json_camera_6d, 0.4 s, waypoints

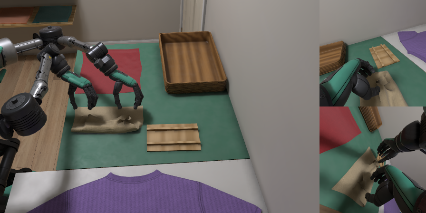R -285 -3 1291, 2 97 24, 100 -3 2, 42, tips 15 18 124, 21 75 126, 4 75 125, -13 76 122, -28 78 109. L -119 -3 1290, 1 97 25, -100 2 -3, 42, tips 15 -18 124, 21 -76 125, 4 -76 125, -13 -76 121, -28 -78 109. Base. Camera 937, 0 -74 -68
{"right": {"position": [-0.285, -0.003, 1.291], "rotation": [-0.027, -0.242, 0.970, 0.999, -0.031, 0.020], "gripper": 0.042, "thumb": [0.015, 0.018, 0.124], "index": [0.021, 0.075, 0.126], "middle": [0.004, 0.075, 0.125], "ring": [-0.013, 0.076, 0.122], "little": [-0.028, 0.078, 0.109]}, "left": {"position": [-0.119, -0.003, 1.290], "rotation": [0.032, 0.249, -0.968, -0.999, 0.020, -0.028], "gripper": 0.042, "thumb": [0.015, -0.018, 0.124], "index": [0.021, -0.076, 0.125], "middle": [0.004, -0.076, 0.125], "ring": [-0.013, -0.076, 0.121], "little": [-0.028, -0.078, 0.109]}, "base": [0.000, 0.000, 0.000]}

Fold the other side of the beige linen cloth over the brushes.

{"right": {"position": [-0.301, -0.032, 1.338], "rotation": [-0.042, -0.673, 0.738, 0.999, -0.031, 0.029], "gripper": 0.044, "thumb": [0.015, 0.017, 0.124], "index": [0.021, 0.076, 0.126], "middle": [0.004, 0.076, 0.125], "ring": [-0.013, 0.077, 0.121], "little": [-0.028, 0.079, 0.109]}, "left": {"position": [-0.106, -0.037, 1.338], "rotation": [0.046, 0.674, -0.737, -0.999, 0.030, -0.035], "gripper": 0.044, "thumb": [0.015, -0.017, 0.124], "index": [0.021, -0.077, 0.125], "middle": [0.004, -0.076, 0.125], "ring": [-0.013, -0.077, 0.121], "little": [-0.028, -0.079, 0.109]}, "base": [0.000, 0.000, 0.000]}
